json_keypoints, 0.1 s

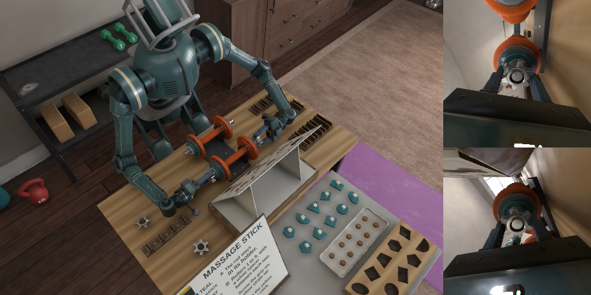R 441 -145 80, 1 100 -1, -30 -1 -96, 53. L 445 141 80, -1 -100 0, 29 0 -96, 52. Base. Camera 1030 -569 1216, -46 39 -79, 67 74 -3
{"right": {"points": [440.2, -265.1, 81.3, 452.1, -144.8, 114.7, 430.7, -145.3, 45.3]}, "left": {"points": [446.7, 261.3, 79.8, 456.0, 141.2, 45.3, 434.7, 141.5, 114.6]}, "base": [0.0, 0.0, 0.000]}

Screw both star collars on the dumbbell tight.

{"right": {"points": [441.3, -264.3, 81.4, 459.5, -144.2, 106.4, 424.7, -144.5, 53.7]}, "left": {"points": [448.1, 261.4, 80.0, 464.0, 141.2, 53.8, 429.5, 141.6, 106.1]}, "base": [0.1, 0.1, 0.000]}
